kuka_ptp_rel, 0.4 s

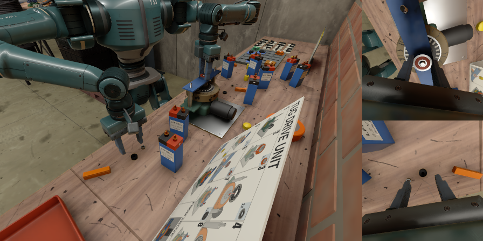R joints 95 51 -112 112 -94 72 -128, 416 -216 924, 0 0 -100, 16 -99 0, 53. L joints 91 49 -86 131 -86 93 159, 331 156 1029, 0 0 -100, 98 -22 0, 38. Torso joints 438. Base. Camera 789 -303 1315, -62 46 -64, 59 80 1

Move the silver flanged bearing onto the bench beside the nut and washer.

R: PTP_REL {A1 5.83, A2 -1.95, A3 5.23, A4 2.78, A5 6.87, A6 7.16, A7 16.95}
R: GRIP(64.5)
L: PTP_REL {A1 2.74, A2 -0.10, A3 2.66, A4 -0.74, A5 4.44, A6 2.46, A7 -0.18}
L: GRIP(0.3)
